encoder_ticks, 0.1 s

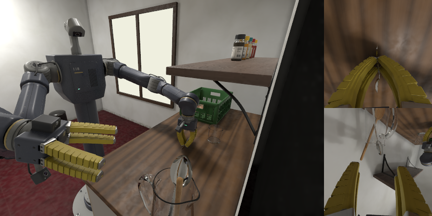R joints 57 24 0 69 -135 86 113, 852 -332 297, 72 65 -26, -67 74 0, 91. L joints 77 9 -74 38 -141 105 -87, 795 143 23, 1 -2 -100, -99 -15 -1, 1. Camera 1106 -471 502, -57 73 -37, 79 62 0
2691,2323,2052,2833,516,3021,3333,91,2924,2153,1202,2479,446,3244,1055,1

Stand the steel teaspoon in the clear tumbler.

2691,2323,2052,2834,516,3021,3334,91,2935,2194,1229,2555,453,3244,1121,0
